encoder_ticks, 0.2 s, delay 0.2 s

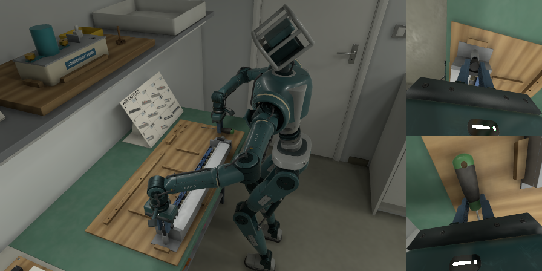R joints 65 33 -87 113 -110 89 -99, 354 -90 854, -6 0 -100, 1 100 0, 26. L joints 114 95 -123 70 91 -81 -115, 303 681 923, -1 0 -100, 100 -1 -1, 20. Torso joints 417. Base. Camera -116 1262 1828, 32 -75 -58, -93 -37 -3
2788,2426,1057,3337,793,3059,916,26,3348,3133,650,2845,3082,1122,737,20,417,0,0,2048

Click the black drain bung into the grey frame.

2782,2426,1053,3333,786,3053,914,0,3336,3128,637,2844,3090,1149,746,0,417,0,0,2048
